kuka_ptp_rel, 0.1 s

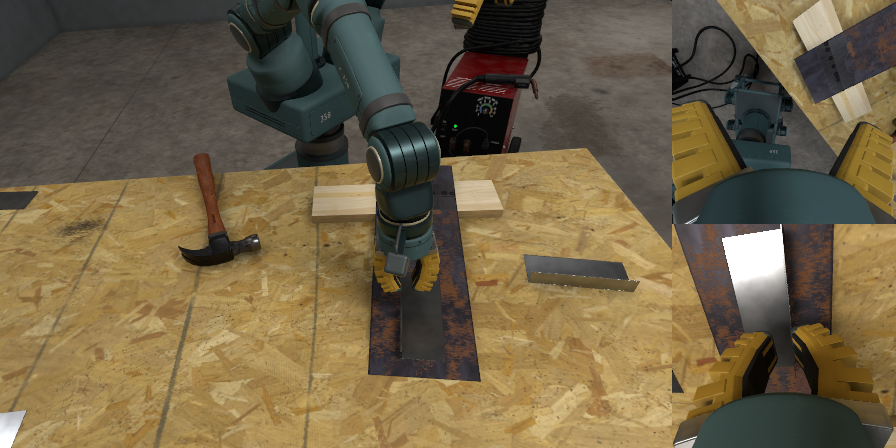R joints 9 52 -27 62 4 54 24, 663 -451 63, 11 -3 -99, -77 -63 -6, 16. L joints -37 43 -1 68 -16 82 40, 544 -102 308, 0 0 -100, 0 -100 0, 87. Torso joints 95. Camera 894 -806 550, -53 52 -67, 73 68 -6

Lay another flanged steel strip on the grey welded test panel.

R: PTP_REL {A1 -0.19, A2 -0.22, A3 1.80, A4 -0.44, A5 -0.59, A6 -0.32, A7 -4.40}
R: GRIP(14.0)
L: PTP_REL {A1 0.01, A2 0.11, A3 0.00, A4 -0.15, A5 0.01, A6 0.06, A7 -0.03}
